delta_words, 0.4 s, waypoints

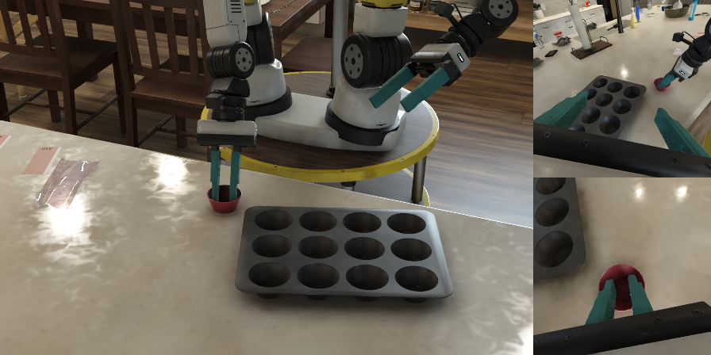R -84 798 1346, -5 84 -54, -100 0 9, 23. L 226 600 1345, -75 47 -46, -33 34 88, 110. Camera 824, 0 49 87, 100 0 0

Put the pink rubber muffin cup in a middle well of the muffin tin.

R right 5 up 25 near 5 tipaway 0 open 1 L right 0 tipaway 0
